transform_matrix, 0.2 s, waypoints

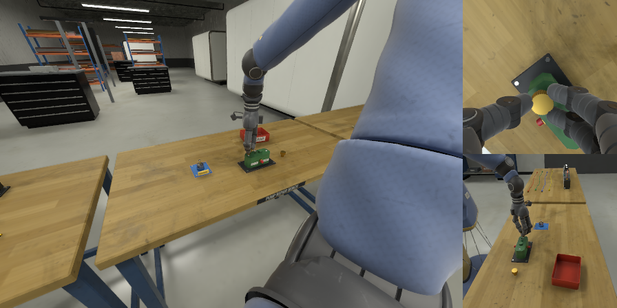R 504 -603 110, 1 -1 -100, 48 -88 1, 15, tips 0 -20 176, 15 18 178, -15 19 178. Camera 115 -72 474, 59 -62 -52, -73 -69 0
matrix: 0.879 0.477 0.007 0.504 0.477 -0.879 -0.007 -0.603 0.003 0.009 -1.000 0.110; gripper: 0.015; thumb: 0.000 -0.020 0.176; index: 0.015 0.018 0.178; middle: -0.015 0.019 0.178

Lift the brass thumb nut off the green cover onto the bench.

matrix: 0.997 -0.076 0.005 0.510 -0.076 -0.997 -0.007 -0.554 0.005 0.007 -1.000 0.130; gripper: 0.001; thumb: 0.000 -0.004 0.169; index: 0.015 0.005 0.174; middle: -0.015 0.007 0.173
